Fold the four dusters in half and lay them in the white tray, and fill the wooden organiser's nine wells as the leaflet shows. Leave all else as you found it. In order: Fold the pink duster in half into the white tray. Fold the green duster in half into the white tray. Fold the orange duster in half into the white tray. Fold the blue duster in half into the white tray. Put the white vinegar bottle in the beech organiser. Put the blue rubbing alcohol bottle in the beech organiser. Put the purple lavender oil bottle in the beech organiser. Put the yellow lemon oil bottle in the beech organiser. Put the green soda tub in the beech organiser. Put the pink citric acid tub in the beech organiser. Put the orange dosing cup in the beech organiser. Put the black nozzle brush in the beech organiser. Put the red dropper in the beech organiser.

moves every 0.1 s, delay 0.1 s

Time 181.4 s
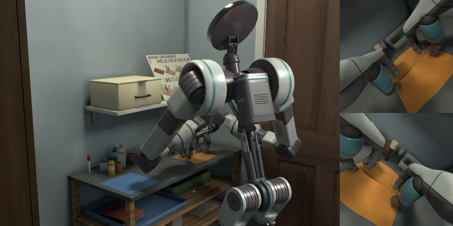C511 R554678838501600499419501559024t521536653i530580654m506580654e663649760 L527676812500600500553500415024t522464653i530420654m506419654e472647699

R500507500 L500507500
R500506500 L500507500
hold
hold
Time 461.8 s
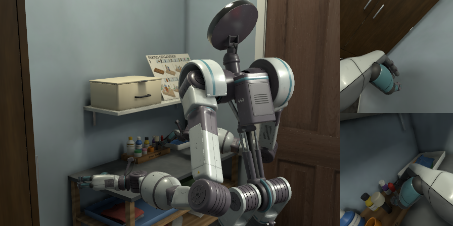C511 R491668844419556516519498598013t522534653i523581655m508554586e634655763 L406660663423517562564508577022t521463654i530420655m506421655e535640564

Rm500500503
hold
Rm500500503
Rm500500503
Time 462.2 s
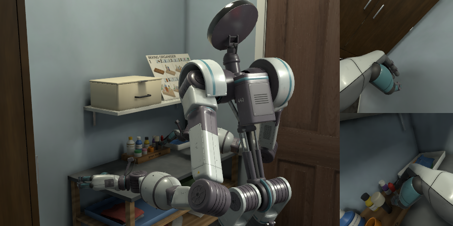C511 R491668844419556516519498598013t522534653i523582655m508554589e634655763 L406660663423517562564508577022t521463654i530420655m506421655e535640564

hold
Rm500501503
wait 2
R504500499
R508499498
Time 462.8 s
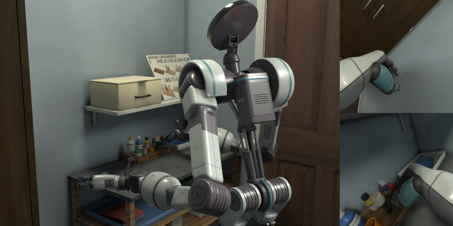C511 R491668844419556516519498598014t522534653i523582655m509555593e634655763 L406660663423517562564508577022t521463654i530420655m506421655e535640564

R511499498e512498500
R511499498e512498501
R511499498e512498500
R510499498
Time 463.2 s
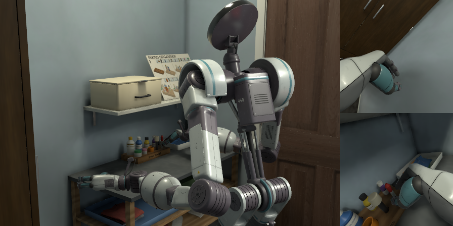C511 R495667843419556517519498598014t522534653i523582655m509555593e638654763 L406660663423517562564508577022t521463654i530420655m506421655e535640564

R510498499
R511498497
R515494493500503500500
R518489489499507500500
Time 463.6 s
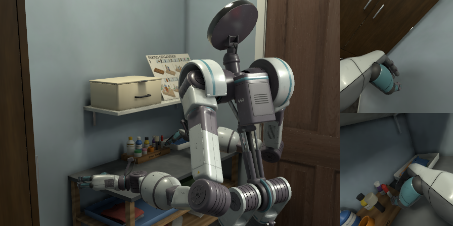C511 R499667842419556516519498598014t522534653i523582655m509555593e643654762 L406660663423517562564508577022t521463654i530420655m506421655e535640564

R519486486499508500500e508506487
R519485485499508499500e508505489
R520486486499508499500e507505488
R520487485499509499500e505506486
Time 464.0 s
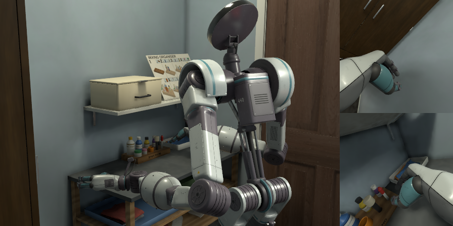C511 R507661837421557524529499596014t522534653i523582655m509555593e646656757 L406660663423517562564508577022t521463654i530420655m506421655e535640564

R519485481500509500500e503508484
R519485476500510500500e501510480
R519485474500511500500e499511479
R519484474500511500500
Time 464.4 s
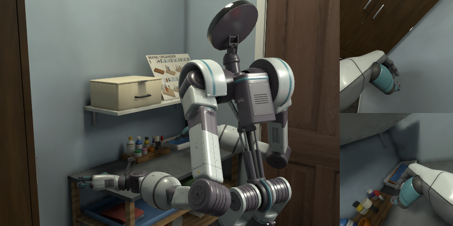C511 R516656830425557534541500591014t522534653i523582655m509555593e649659750 L406660663423517562564508577022t521463654i530420655m506421655e535640564

R519485473499510500500
R518486475500510500500e496509481
R512491484
R504497495500503499500
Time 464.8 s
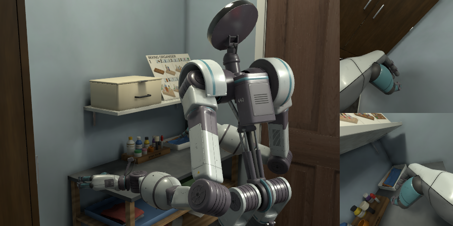C511 R525649820431557544554500584014t522534653i523582655m509555593e648663741 L406660663423517562564508577022t521463654i530420655m506421655e535640564

hold
hold
hold
hold
